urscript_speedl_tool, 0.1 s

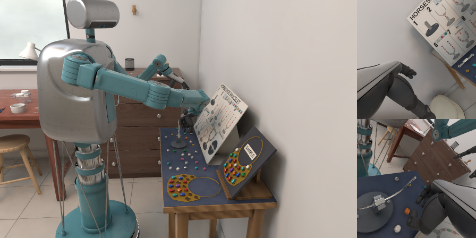R 50 542 1215, 3 100 -6, -48 7 87, 8, tips 18 30 106, 18 63 108, 6 43 74. L 1 423 1495, 0 100 0, -100 0 -8, 96, tips 15 12 123, 21 -106 124, 4 -106 125. Base. Camera 581, 1 36 93, 100 -2 0

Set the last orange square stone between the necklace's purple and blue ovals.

speedl(in_tool([-0.001, 0.009, 0.103, 0.00, 0.00, 0.00]), a=5) # right
rq_move(234) # right
set_thumb([0.000, 0.000, 0.000]) # right
set_index([0.000, 0.000, 0.000]) # right
set_middle([0.000, 0.000, 0.000]) # right
speedl(in_tool([0.000, 0.000, 0.000, 0.00, 0.00, 0.00]), a=5) # left
rq_move(0) # left
set_thumb([0.000, 0.000, 0.000]) # left
set_index([0.000, 0.000, 0.000]) # left
set_middle([0.000, 0.000, 0.000]) # left
set_base([0.000, 0.000, 0.00])
